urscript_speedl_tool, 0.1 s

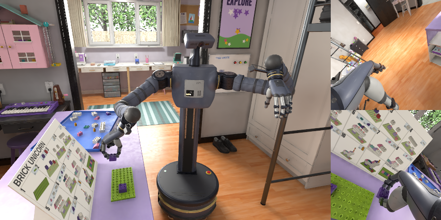R -245 528 767, 0 100 1, -99 1 -13, 26, tips 15 25 124, 23 66 125, 5 66 125, -10 43 56, -22 42 51. L 475 312 801, 0 100 0, 5 0 100, 96, tips 15 12 123, 21 -106 124, 4 -106 125, -13 -107 122, -28 -104 102. Base. Camera 614, 0 36 93, 100 0 0

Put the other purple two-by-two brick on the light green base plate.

speedl(in_tool([0.181, -0.119, 0.046, 0.03, 0.03, -0.29]), a=5) # right
rq_move(225) # right
set_thumb([0.000, 0.000, 0.000]) # right
set_index([0.000, 0.000, 0.000]) # right
set_middle([0.000, 0.000, 0.000]) # right
set_ring([0.000, 0.000, 0.000]) # right
set_little([0.000, 0.000, 0.000]) # right
speedl(in_tool([0.000, 0.000, 0.000, 0.00, 0.00, 0.00]), a=5) # left
rq_move(0) # left
set_thumb([0.000, 0.000, 0.000]) # left
set_index([0.000, 0.000, 0.000]) # left
set_middle([0.000, 0.000, 0.000]) # left
set_ring([0.000, 0.000, 0.000]) # left
set_little([0.000, 0.000, 0.000]) # left
set_base([0.000, 0.000, 0.00])
